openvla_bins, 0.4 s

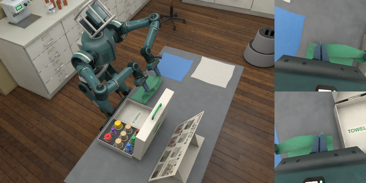R 74 -15 1664, 49 74 46, -51 67 -54, 2. L 163 -134 1763, 49 74 46, -49 67 -56, 2. Base. Camera 1343, -8 -67 -74

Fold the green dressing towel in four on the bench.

105 126 146 113 147 112 0 106 124 147 114 148 112 0 128 128 128
